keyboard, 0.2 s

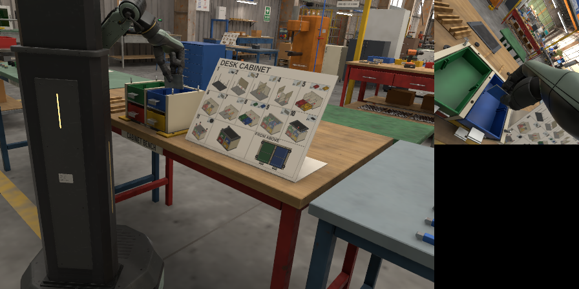R -150 188 1191, 21 97 -10, 65 -6 76, 0, tips 20 48 148, 31 65 150, 8 65 150, -14 51 67. Base. Camera 1233, 2 34 94, 100 -6 0

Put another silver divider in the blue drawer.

> f3
